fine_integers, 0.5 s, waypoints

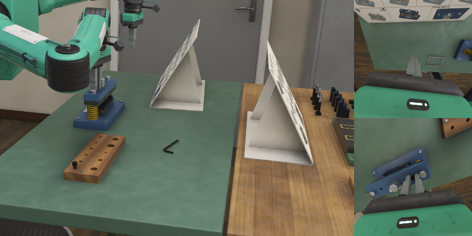R 391 -146 126, -1 0 -100, -40 -92 0, 12. L 481 263 182, 0 0 -100, -29 -96 0, 0. Base. Camera 589 -1694 582, 4 94 -34, 100 -2 5
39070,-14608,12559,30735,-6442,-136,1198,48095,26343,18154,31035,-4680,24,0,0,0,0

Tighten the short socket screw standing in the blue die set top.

39169,-14629,12481,21791,-22614,74,0,48124,26318,18159,31044,-4684,15,0,0,-4,0
